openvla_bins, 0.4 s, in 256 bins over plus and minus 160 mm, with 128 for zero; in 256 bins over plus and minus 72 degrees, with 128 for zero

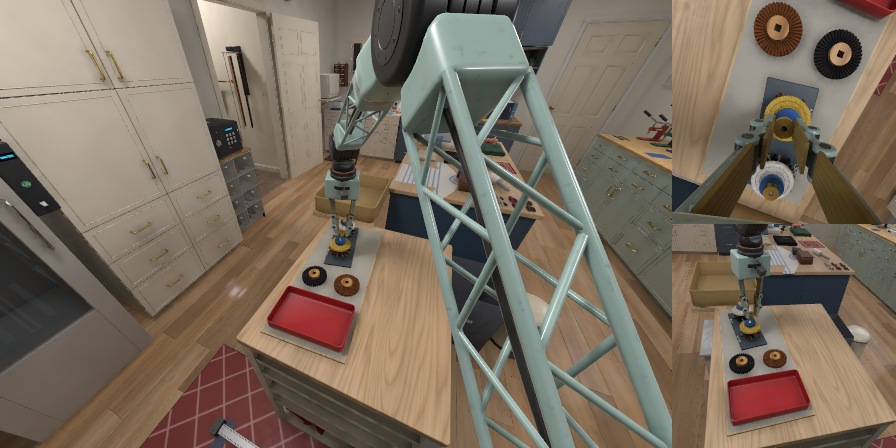R 25 23 921, 0 81 59, -99 -7 9, 29. Camera 719, 0 -81 -59

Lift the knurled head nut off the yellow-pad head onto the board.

149 139 123 127 169 158 29
